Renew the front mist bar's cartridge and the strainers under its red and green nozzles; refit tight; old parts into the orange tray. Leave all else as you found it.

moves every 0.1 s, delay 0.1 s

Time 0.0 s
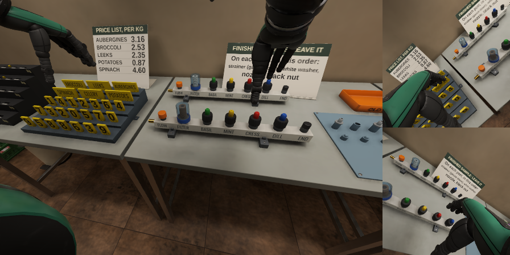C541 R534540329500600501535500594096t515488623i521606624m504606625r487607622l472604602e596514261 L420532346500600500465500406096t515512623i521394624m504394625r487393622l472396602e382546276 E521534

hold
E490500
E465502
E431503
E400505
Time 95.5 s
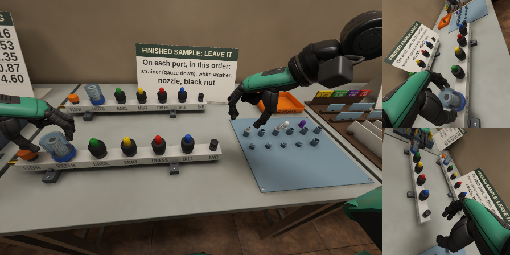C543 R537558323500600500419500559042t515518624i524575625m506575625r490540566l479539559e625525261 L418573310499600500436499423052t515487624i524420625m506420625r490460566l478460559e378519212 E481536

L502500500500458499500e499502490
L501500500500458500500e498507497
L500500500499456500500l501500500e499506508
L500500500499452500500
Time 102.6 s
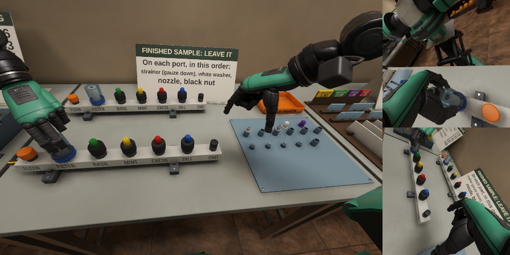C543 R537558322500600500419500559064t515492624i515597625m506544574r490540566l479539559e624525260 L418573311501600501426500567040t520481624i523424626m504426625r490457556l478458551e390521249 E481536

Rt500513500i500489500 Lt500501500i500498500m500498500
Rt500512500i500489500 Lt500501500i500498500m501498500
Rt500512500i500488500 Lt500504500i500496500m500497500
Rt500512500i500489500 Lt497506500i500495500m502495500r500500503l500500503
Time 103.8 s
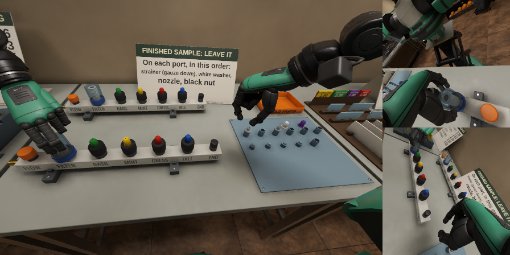C543 R537558323500600500419500559010t515528623i516562624m506544573r490540565l479539559e625525261 L418573311500600500427500568051t515486624i524420626m506420625r490460564l478460558e390521249 E481536

Rt500500501i500501500
Rt499499501i499504501 Lr500499501
Ll500501501
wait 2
Ri500501500
L500499499
L500493499
L500485500
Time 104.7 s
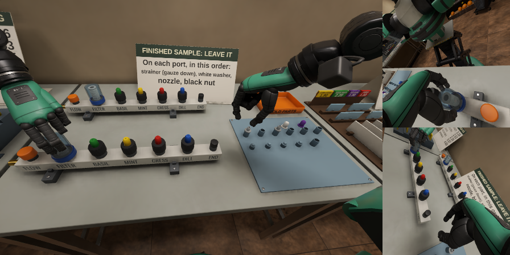C543 R537558323500600500419500559013t515527624i515566625m506544574r490540566l478539560e625525261 L418573311500600500427500568051t515486624i524420626m506420625r490460566l478461560e390521249 E481536

L503480501500501500500
L507480501500503500500
L515485502500506500500
L524492502500509500500e510494511
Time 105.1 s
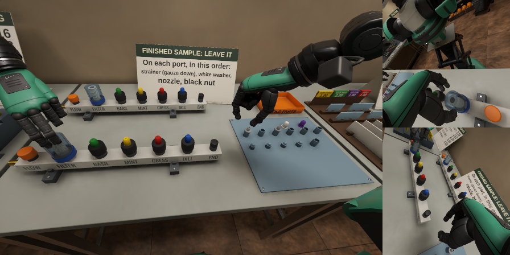C543 R537558323500600501419500559013t515527624i515566625m506544574r490540566l478539560e625525261 L419566311500600501428500569051t515486624i524420626m506420625r490460566l478461560e391519249 E481536

L535497503500513500500e515493516
L544498504500516500500e521493522
L548500505500518500500
L549499505500518500500
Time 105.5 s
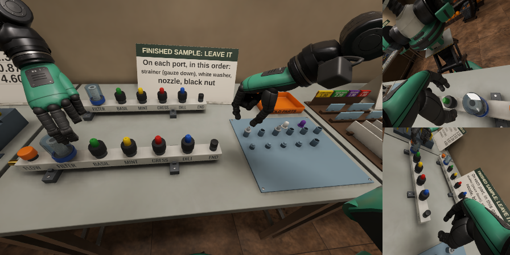C543 R537558322500600500419500559013t515527624i515566625m506544574r490540566l478539560e625525261 L433563312500600500442500581051t515486624i524420626m506420625r490460566l478461560e397516256 E481536

L549500505500518500500e531498525
L549500504500518500500e535497525
L549500504500518500500e537499523
L549500505500518500500e541500522
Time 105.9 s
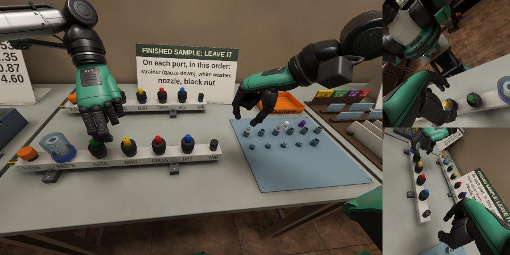C543 R537558323500600501419500559013t515527624i515566625m506544574r490540566l478539560e625525261 L455563314500600500466500594051t515486624i524420626m506420625r490460566l478461560e410516267 E481536

L546500505501517500500e540500518
L542501504501516500500e539501515
L533506503500513500500e533504511
L524513502500509500500
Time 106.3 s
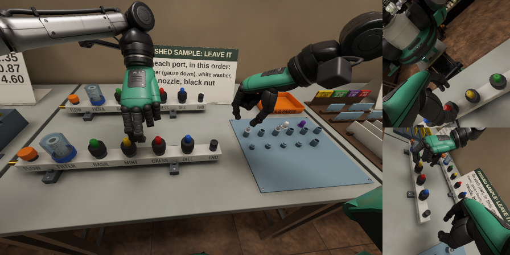C543 R537558323500600501419500559013t515527624i515566625m506544574r490540566l478539560e624525261 L474564316500600500491500600051t515486624i524420626m506420625r490460566l478461560e428516275 E481536

L513516501501505500500
L505516501
L501510500
hold
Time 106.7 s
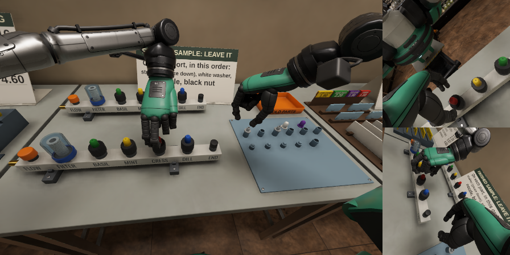C543 R537558323500600500419500559013t515527624i515566625m506544574r490540566l478539560e624525261 L481570317500600500500500600051t515486624i524420626m506420625r490460566l478461560e434520278 E481536

hold
hold
L500506500500501500500t500497500i500504500m500504500
L500512500t500489499i499506500m500505499r500500499l501500499
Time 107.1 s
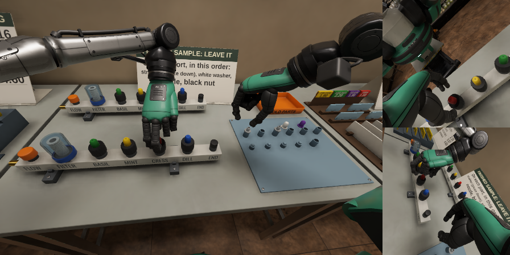C543 R537558323500600501419500559013t515527624i515566625m506544574r490540566l478539560e624525261 L482572317500600501501499600050t515486624i524421626m506421625r490460566l478461560e434521278 E481536

L501515500t500498500i500502500m500502500r500501500l501500500
L501514500t500490499i499506499m500506499r500500499l500500499
L500512500t500503500i500499500m500499500r500500501l500500501e500504501
L500510500m500499500e500502500
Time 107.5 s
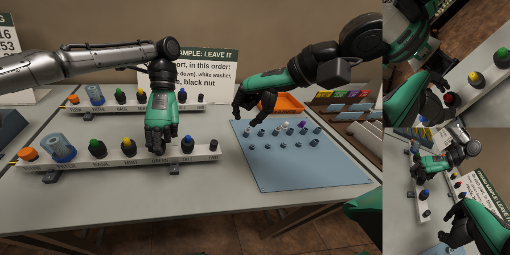C543 R537558323500600500419500559013t515527624i515566625m506544574r490540566l478539560e625525261 L482578317500600501501499600037t515478624i523426625m506426625r490460565l479461559e434523279 E481536

L500506499t500505500e499502500
Lt500502500
hold
hold
L500499500500498500500t500494500i500506500m500505500
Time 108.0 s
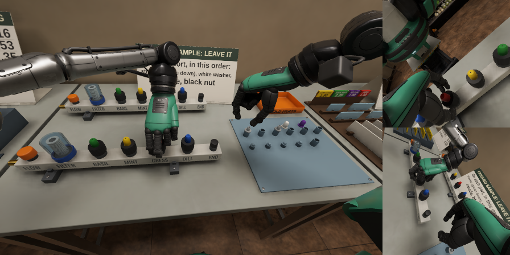C543 R537558322500600501419500559013t515527624i515566625m506544574r490540566l478539560e625525261 L482579317500600501501499600044t515483624i524424626m506424625r490460567l479461560e434524279 E481536

L500499500499496500500t500489500i500511500m500511500
L500500500499492499500t500494500i500503500m500502500r500500499l500500499
L500500500500487500500t502482496i499507498m500506498r500500497l500500498
L500500499500479500500t504466488i498514495m500512494l501500497e485499496
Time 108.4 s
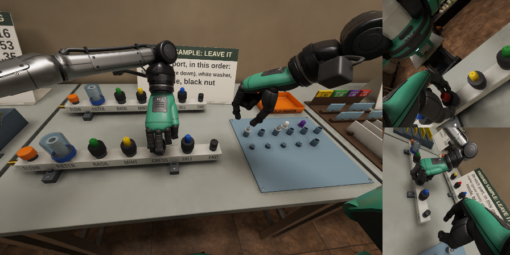C543 R537558322500600500419500559013t515527624i515566625m506544574r490540566l478539560e624525261 L482579317500600500492500600033t514478624i524430626m506430625r490460566l479461560e433524278 E481536

L500500499500470500500t506458481i498520493m499518492r500500497
L499499498500459499500i498520493r500500497l501499497e466497489
L500499498500451499500t507457480i497523492m499520492r500500497e456502483
L500499498500448499500t508458481r500500497l501500498
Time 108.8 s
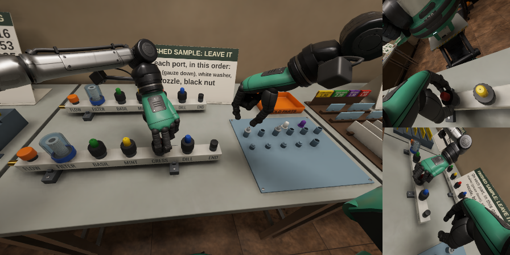C543 R537558323500600500419500559013t515527624i515566625m506544574r490540566l478539560e624525260 L482580318500600501445499584029t513475624i524431625m505431624r490460562l479461556e424524275 E481536

L500499497500447499500r500500497l500500498
L500499498499447499500t508459482i497522493m501518493l500500498e459489471
L501499498499447499500t508462484i498520494m501516494r500499497l500500498
L501499498500447499500t507464485i498519494m500515494l500499498e473474470
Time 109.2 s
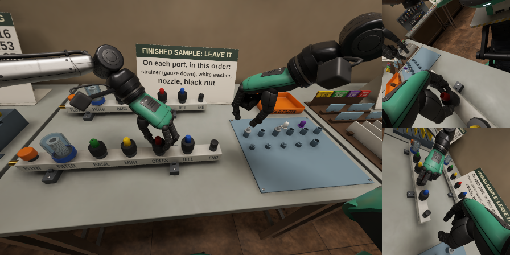C543 R537558323500600500419500559013t515527624i515566625m506544574r490540566l478539560e625525261 L482580318499600500402499521029t513475624i523431625m506432624r490460559l479460553e406522265 E481536

L501498497500448499500t507466487i498518495m499514495
L501498497500453498500t507468488i498517495m500513495r500499499e499454477
L502498497500458499500t507469489i498516495l500499499
L503498497500462499500t506470490m500512496r499499499
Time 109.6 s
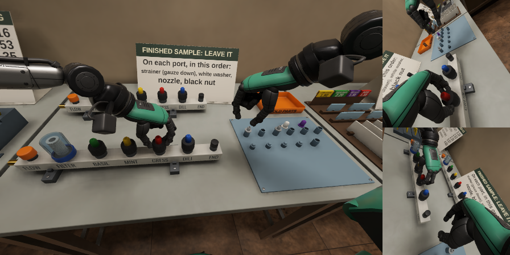C543 R537558322500600500419500559013t515527624i515566625m506544574r490540566l478539560e625525260 L482580318500600500413500450029t514475624i524431625m506431624r490459557l478459552e400508254 E481536

L503497497500466499500t506471490r499499499l500499499
L504497497500469500500t507470490i498515496e577432483
L503496498500471500500t508468489i498517495m500514495r500499499e601438478
L502496498500474500500t509466487m500515494e596458477
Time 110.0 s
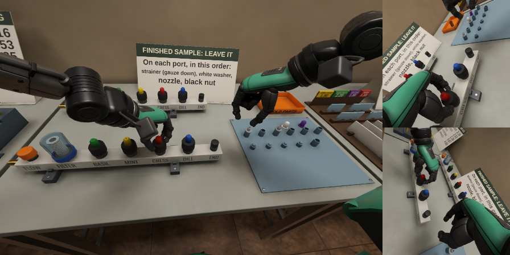C543 R537558322500600500419500559013t515527624i515566625m506544574r490540566l478539560e625525260 L482580317500600500447500415029t512475624i523431625m505431625r490458556l478458551e421481248 E481536

L502496498500478500500e565480482
L502497498500481500500e526493491
L502497498500483500500t507468488i498518494r500499500e500499499
L502497498500483500500e493501502
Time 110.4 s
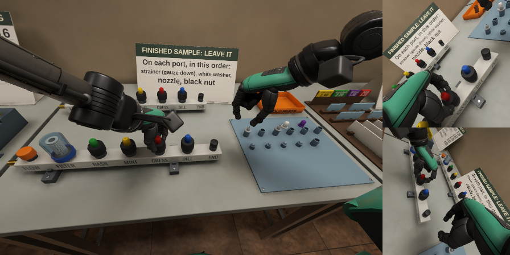C543 R537558322500600500419500559013t515527624i515566625m506544574r490540566l478539560e625525260 L481580317500600500477500403029t514475624i523430625m505431625r490457556l478458551e448470242 E481536

L503497498500482500500e493502503
L503498499500472500500e491506509
L502498499500458500500e489513520
L502498500500450501500t506466487i499519494e489522531
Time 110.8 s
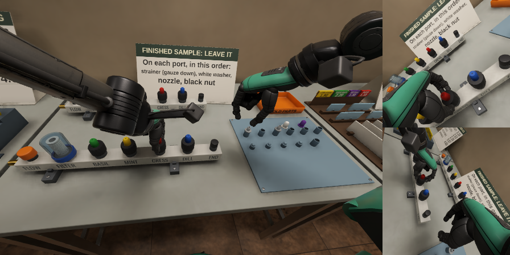C543 R537558322500600500419500559013t515527624i515566625m506544574r490540566l478539560e625525261 L481580317500600500513500401029t514475624i523430625m505431625r490457556l478458551e444472245 E481536

L502498500499447501500e492530537
L502498500499447500500e495537540
L501499501500447500500i497519494e496544541
L501499501500447501500t506467487e498549539
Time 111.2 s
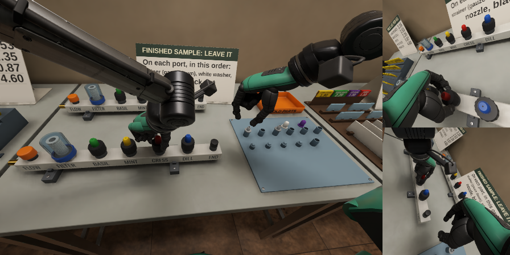C543 R537558322500600501419500559013t515527624i515566625m506544574r490540566l478539560e625525261 L482579317501600500579500438029t514475624i524430625m505431624r490457556l478458551e441483259 E481536

L501499501499447501500e498556536
L501499501499447500500e499559531
Re500500500 L500499501500447500500e499557523
L499499500500462500500
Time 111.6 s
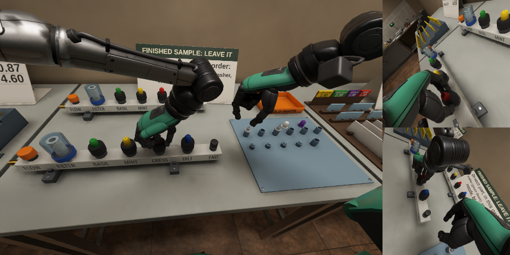C543 R537558322500600501419500559013t515527624i515566625m506544574r490540566l478539560e625525261 L482579317501600500599499512029t515475624i523430625m505431624r490457556l478458551e439506274 E481536

L499499500500482501500
hold
L499499500500499500500
hold
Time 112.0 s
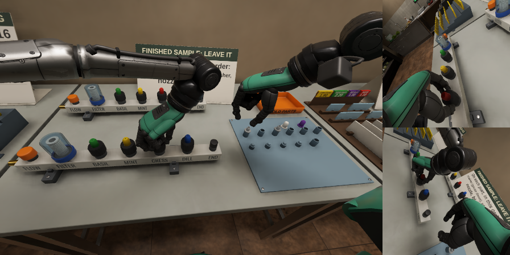C543 R537558323500600501419500559013t515527624i515566625m506544574r490540566l478539560e624525261 L482579317500600500593500536029t516475624i523430625m505432624r490457556l478458551e440515278 E481536

hold
L499499501500501500500t504469488i498517495m500513495
L499499501500504500500t501485496i499508498m500506498e497502500
L499500500500508500500t500501500i501500500m501500500e495506501
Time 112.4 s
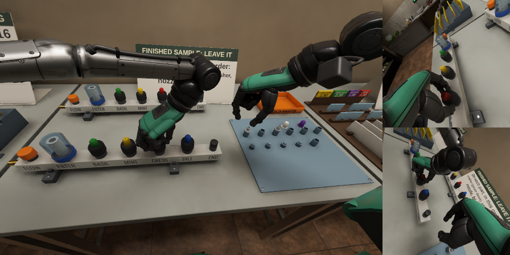C543 R537558323500600501419500559013t515527624i515566625m506544574r490540566l478539560e624525261 L482579317500600500594500535029t516475624i523430625m505432624r490457556l478458551e440515278 E481536

L499500500500513500500t500501500i500499500m500499500
L499500500500522500500t500501500i500498500m500498500e490502499
L500500500500530500500t500501500i500498500m500498500e487494496
L500500500500540500500t500502500i500496500m500496500
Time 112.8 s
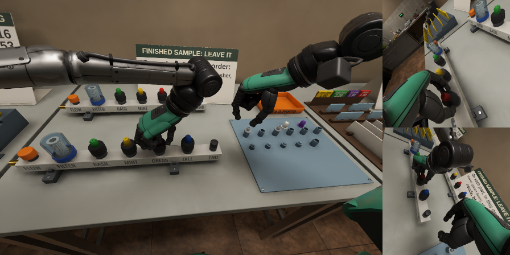C543 R537558323500600500419500559013t515527624i515566625m506544574r490540566l478539560e624525261 L482579317500600500599500510034t516478624i523428625m505430624r490457556l478458551e437516278 E481536

L500499499501548500500t499507500i500494500m500493500r500502504l500501504
L500499498500552500500t499505500i500496500m501494501r500501503l500501503e470484486
L500499499500552500500t499503500i500499500m501497501r500502507l501502506
L500499499500552500500r500501504l500501503
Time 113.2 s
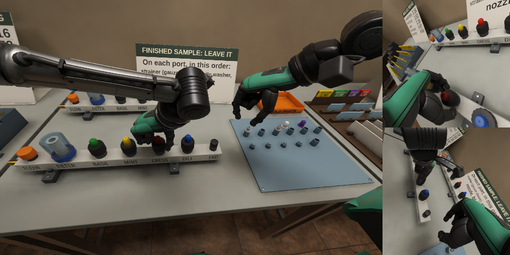C543 R537558323500600501419499559013t515527624i515566625m506544574r490540566l478539560e624525261 L482579317500600500576500435046t515484624i523423625m506423625r490458560l478460554e423510272 E481536

L500500499500552499500t500499500r500500504l500500503e458498478
L500500499500552499500r500500502l500500502
L500500499500552499500r500500502e458508474
L500499499500552499500r500500502
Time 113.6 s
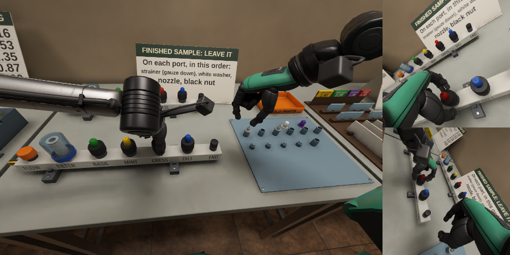C543 R537558322500600500419500559013t515527624i515566625m506544574r490540566l478539560e625525261 L482579317500600500518500402044t515483624i523424625m506423626r490459564l478460558e410509264 E481536

L500499499501551499500r500500502l501500501e469512476
L500499500501547498500r500501501
L500500501500543498500r500501501
L499500502500541499500l500501501
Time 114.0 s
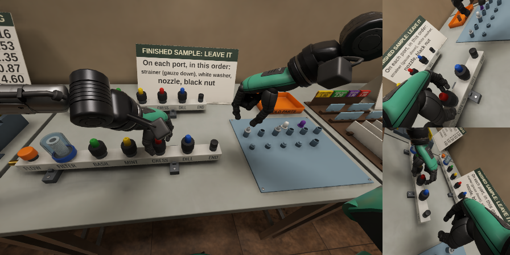C543 R537558323500600501419500559013t515527624i515566625m506544574r490540566l478539560e625525261 L482579317499600500448500415044t515483624i523424625m506423626r490459566l479460559e397514255 E481536

L499500503500540499500
L500500502500541499500e499541509
L500500501500546500500e506546515
L499501500500550500500
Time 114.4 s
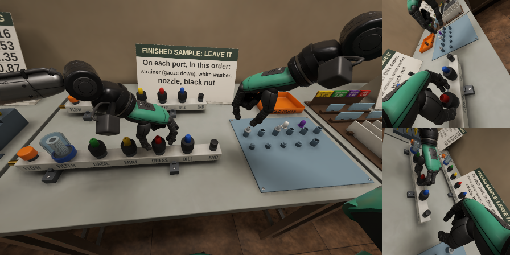C543 R537558322500600501419500559013t515527624i515566625m506544574r490540566l478539560e625525261 L482579317500600500408500461044t515483624i523424625m506423626r490460566l478461560e394525255 E481536

L500500501501552500500
L501500501501553500500e533511528
L501500500501553500500
L500500500500552501500e542497527
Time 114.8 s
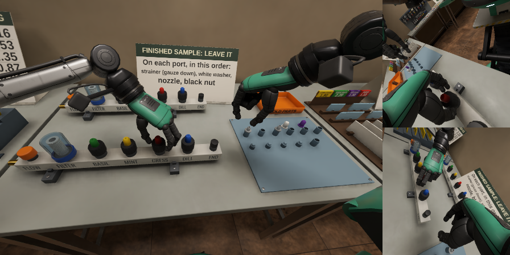C543 R537558322500600501419500559013t515527624i515566625m506544574r490540566l478539560e625525261 L482579317501600500407500537044t515483624i523424625m506423626r490460566l478461560e404537265 E481536

L500501500500552501500e545491525
L500500501501552501500
L499500501501553501500e545486517
L499500500501549502500e540475512
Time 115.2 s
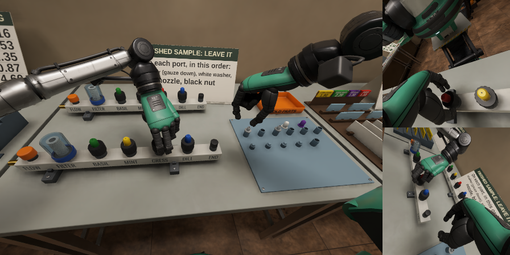C543 R537558322500600501419500559013t515527624i515566625m506544574r490540566l478539560e625525261 L482579317502600500459501591044t515483624i523424625m506423626r490460566l478461560e422535276 E481536

L499498500501531502500
L499499501501512502500
hold
hold
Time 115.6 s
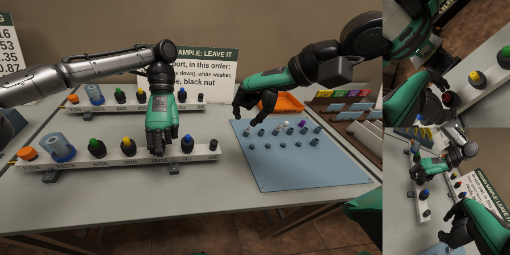C543 R537558322500600500419500559013t515527624i515566625m506544574r490540566l478539560e624525261 L482579317500600500496500600044t515483624i523424625m506423626r490460566l478461560e432529279 E481536

hold
hold
L500499499500499500500t500497500i500503500m500503500
L500500499500497500500t500492500i500508500m500509500
L499500500500492500500t500496500i500502500m500502500e494498498
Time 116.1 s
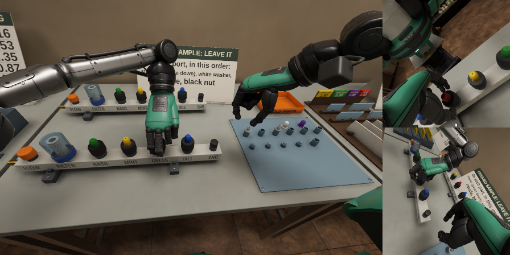C543 R537558322500600500419500559013t515527624i515566625m506544574r490540566l478539560e624525261 L482579317500600500496500600043t515482624i523424625m506424626r490460566l478461560e432529279 E481536

L500500500500487500500t501482496i500508498m500508497r500500498l501499498
L500499500500479500500t503467489i499514496m499513494r500500497l501500497
L500500499500470500500t505457481i498520494m499519492e476500492
L500499498500459499500r500500497l501500497
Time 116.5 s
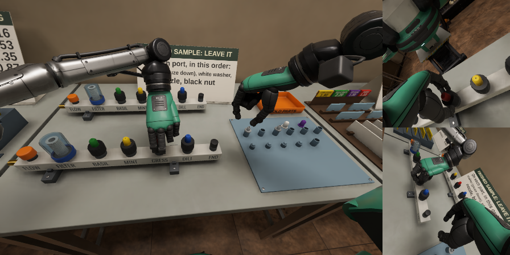C543 R537558322500600500419500559013t515527624i515566625m506544574r490540566l478539560e624525260 L482579317500600500476500597030t514476624i524430625m506431624r490460565l479461558e429529278 E481536

L500499498500452499500t507458481i497522493m500519493r500500497e457499482
L500499498500448499500l501499498
L501499498500447499500t508458480r500500497l500500498e455494473
L501499498500447499500t509459481i498520494m499518493l500500498
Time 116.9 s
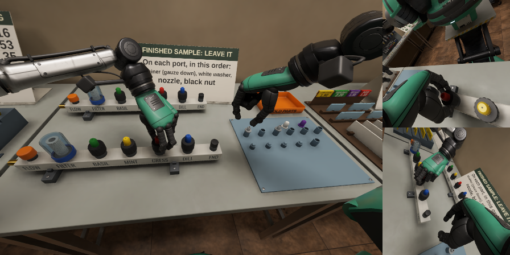C543 R537558322500600500419500559013t515527624i515566625m506544574r490540566l478539560e625525260 L482579318499600500421499561028t512475624i523431625m506432624r490460561l479461555e413528271 E481536

L500499498500448499500t508461483i498519494m499517493r500500497l500500498e465485470
L501498497500448499500t508464485i498517495m499515494l500499498
L501498497500449499500t508467487i497517495r500499498e483466474
L502498497500454498500t508468488i498515495m500513495
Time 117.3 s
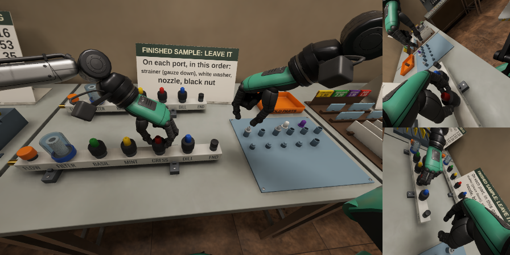C543 R537558322500600500419500559013t515527624i515566625m506544574r490540566l478539560e625525260 L482579318499600500401499488028t512475624i524431625m506432624r491460558l479460553e398522259 E481536

L502498497500460499500t508470489i498515496l500499499e507453485
L502498497499464499500m500512496r499499499e519447489
L503498497499466500500t507471490l500499499e525451492
L503498496500466500500t507470489m500513495r499499499e519471497
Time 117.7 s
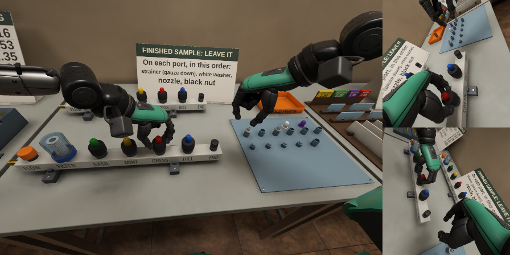C543 R537558322500600500419500559013t515527624i515566625m506544574r490540566l478539560e625525260 L481579318500600500426500433029t513475624i524430625m506431624r490459557l479459551e400503252 E481536

L503499496500465500500e509494504
L502499497499459500500t508469489i498517495m500515495r500498499e513501512
L502499497499452501500t509467488i498518495m499516494
L503499498499448501500t508466486i497519494m499517493
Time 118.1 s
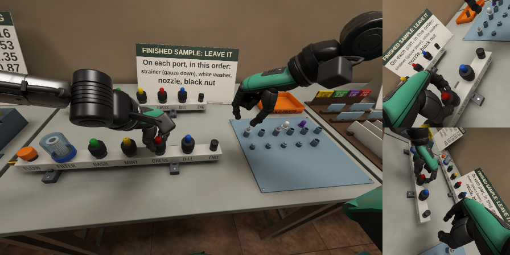C543 R537558322500600500419500559013t515527624i515566625m506544574r490540566l478539560e625525260 L481579318501600500472500404029t513474624i524430625m506431625r490458556l478458551e406497253 E481536

L503499499500447501500i497520494e545488521
L502499499500447501500t507467487m500516494
L501498500500448501500t506466486e547498520
L501498501499448501500
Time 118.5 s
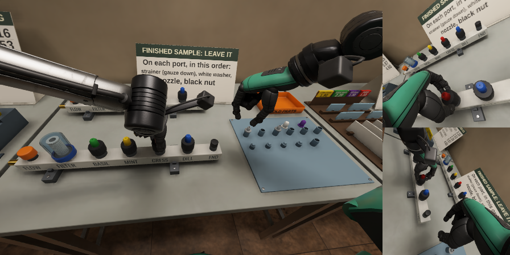C543 R537558322500600501419500559013t515527624i515566625m506544574r490540566l478539560e625525261 L481579317501600500547500412029t516474624i523429625m505432624r490457556l478458551e423493262 E481536

L501498501499447501500
L501499501500447501500e523529523
L501499501500447500500e509548527
Re500500500 L500499501500447500500t504467487i498519494m500514494e503558525
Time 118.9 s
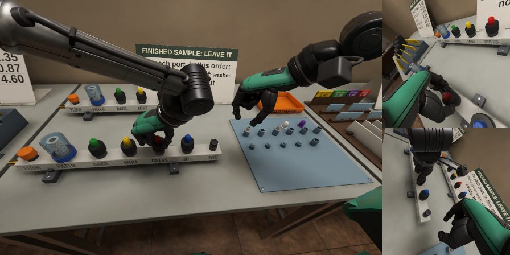C543 R537558323500600501419500559013t515527624i515566625m506544574r490540566l478539560e624525261 L482579317500600501595500470029t516474624i523429625m506432624r490457556l478458551e437499271 E481536

L499499501499451500500
L499499501499468501500
L499499501500487501500
L499499500
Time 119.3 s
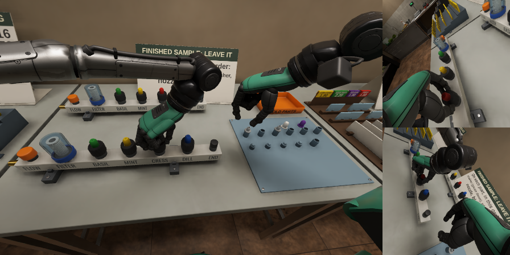C543 R537558323500600500419500559013t515527624i515566625m506544574r490540566l478539560e624525261 L482579317500600500594500534029t515475624i523430625m506432624r490457556l478458551e439516278 E481536

hold
hold
hold
L499499500500501500500t503474491i499514496m500511496
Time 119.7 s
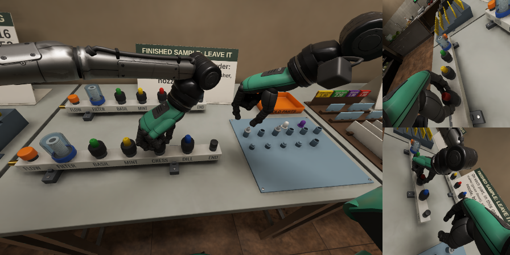C543 R537558323500600500419500559013t515527624i515566625m506544574r490540566l478539560e624525261 L482579317500600500593500536029t516475624i523430625m506432624r490457556l478458551e440516278 E481536

L499499500500503500500t501491498i500505499m500504499
L499499500500508500500t500501500i500499500m500499500
L499499500500514500500t500501500i500499500
L499499500500522500500t500501500i500498500m500498500
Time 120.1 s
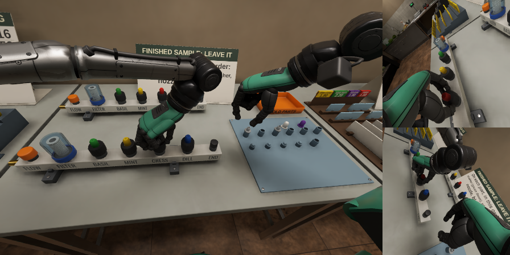C543 R537558323500600500419500559013t515527624i515566625m506544574r490540566l478539560e625526261 L482578317500600500596500528032t516477624i523429625m505431625r490457556l478458551e439516278 E481536

L500500500500530500500t500501500i500498500m500497500
L500499500500540500500t499505499i500494500m500494500r500501501l500501501e486476489
L500499499500548499500t499507499m501492500r500501502e481471485
L500499498500551500500t499505500i500497500m501495501r500502506l500501504
